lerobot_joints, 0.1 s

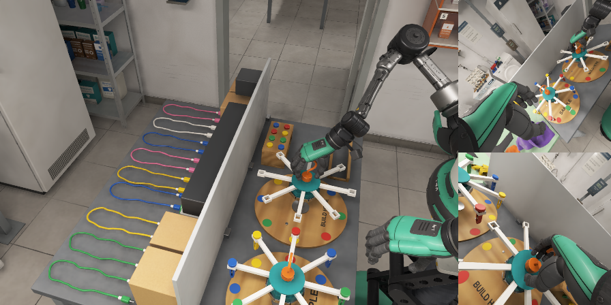R joints 131 38 -126 125 67 -49 78, 453 -49 167, 3 2 -100, 95 32 3, 41, tips 15 19 124, 21 75 126, 4 75 125, -13 75 122, -28 77 110. L joints 107 102 -46 123 118 -101 11, 267 355 417, 0 0 -100, -94 35 0, 46, tips 15 -16 125, 21 -77 126, 4 -77 125, -12 -78 122, -28 -80 109. Torso joints 289. Base. Camera 451 790 1023, 22 -70 -68, -96 -29 -1
{"right_j1.pos": 131.4, "right_j2.pos": 38.4, "right_j3.pos": -125.6, "right_j4.pos": 124.5, "right_j5.pos": 66.8, "right_j6.pos": -49.3, "right_j7.pos": 77.8, "right_grip.pos": 43, "right_thumb_x.pos": 15.0, "right_thumb_y.pos": 18.6, "right_thumb_z.pos": 124.4, "right_index_x.pos": 21.1, "right_index_y.pos": 75.3, "right_index_z.pos": 125.6, "right_middle_x.pos": 4.0, "right_middle_y.pos": 74.9, "right_middle_z.pos": 125.1, "right_ring_x.pos": -12.7, "right_ring_y.pos": 75.4, "right_ring_z.pos": 121.8, "right_little_x.pos": -27.8, "right_little_y.pos": 77.5, "right_little_z.pos": 109.5, "left_j1.pos": 107.5, "left_j2.pos": 102.1, "left_j3.pos": -45.8, "left_j4.pos": 122.7, "left_j5.pos": 117.7, "left_j6.pos": -100.6, "left_j7.pos": 10.7, "left_grip.pos": 48, "left_thumb_x.pos": 15.3, "left_thumb_y.pos": -16.3, "left_thumb_z.pos": 124.5, "left_index_x.pos": 20.9, "left_index_y.pos": -76.8, "left_index_z.pos": 125.6, "left_middle_x.pos": 4.2, "left_middle_y.pos": -77.1, "left_middle_z.pos": 125.4, "left_ring_x.pos": -12.4, "left_ring_y.pos": -77.8, "left_ring_z.pos": 121.7, "left_little_x.pos": -27.7, "left_little_y.pos": -79.7, "left_little_z.pos": 109.2, "t1.pos": 288.5, "forward.pos": 0.0, "left.pos": 0.0, "turn_left.pos": 0.0}

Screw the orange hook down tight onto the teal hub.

{"right_j1.pos": 130.8, "right_j2.pos": 42.7, "right_j3.pos": -127.8, "right_j4.pos": 121.4, "right_j5.pos": 78.4, "right_j6.pos": -36.0, "right_j7.pos": 47.0, "right_grip.pos": 43, "right_thumb_x.pos": 14.8, "right_thumb_y.pos": 18.7, "right_thumb_z.pos": 124.4, "right_index_x.pos": 21.1, "right_index_y.pos": 75.2, "right_index_z.pos": 125.6, "right_middle_x.pos": 4.0, "right_middle_y.pos": 74.9, "right_middle_z.pos": 125.0, "right_ring_x.pos": -12.7, "right_ring_y.pos": 75.4, "right_ring_z.pos": 121.7, "right_little_x.pos": -27.8, "right_little_y.pos": 77.6, "right_little_z.pos": 109.5, "left_j1.pos": 107.4, "left_j2.pos": 102.5, "left_j3.pos": -46.2, "left_j4.pos": 122.9, "left_j5.pos": 117.7, "left_j6.pos": -100.1, "left_j7.pos": 10.4, "left_grip.pos": 48, "left_thumb_x.pos": 15.3, "left_thumb_y.pos": -16.2, "left_thumb_z.pos": 124.5, "left_index_x.pos": 21.0, "left_index_y.pos": -76.7, "left_index_z.pos": 125.6, "left_middle_x.pos": 4.1, "left_middle_y.pos": -76.3, "left_middle_z.pos": 125.4, "left_ring_x.pos": -12.4, "left_ring_y.pos": -77.6, "left_ring_z.pos": 121.6, "left_little_x.pos": -27.6, "left_little_y.pos": -80.2, "left_little_z.pos": 109.3, "t1.pos": 290.5, "forward.pos": 0.0, "left.pos": -0.1, "turn_left.pos": 0.0}
